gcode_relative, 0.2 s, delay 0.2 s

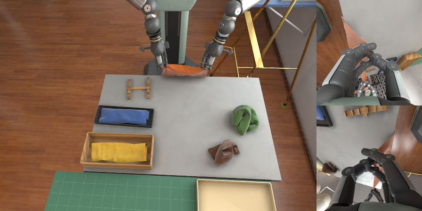R 555 -48 918, 29 20 -94, -95 -1 -30, 0, tips 0 3 142, 23 -7 143, 0 15 150, -23 -4 143. L 551 189 914, 29 -30 -91, 95 0 31, 0, tips 0 4 144, 23 6 143, 0 -9 150, -23 6 143. Base. Camera 1421 11 1870, -54 -6 -84, -5 100 -4

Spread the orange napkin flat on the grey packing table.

T1 G91 G1 X22.2 Y0.8 Z-8.1 A0.4 B-1.1 C0.0 S0.0
T2 G91 G1 X21.7 Y0.5 Z-8.7 A0.2 B-1.2 C-0.1 S0.0
